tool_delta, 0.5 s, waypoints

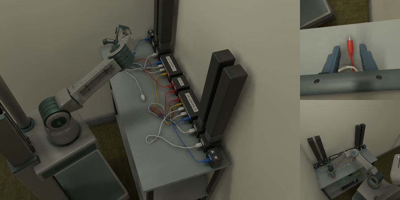R -219 1119 1185, -30 95 -10, -29 1 96, 35. Base. Camera 1168, 0 78 62, 100 0 0

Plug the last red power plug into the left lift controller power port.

R495499521499499502494 B500500500
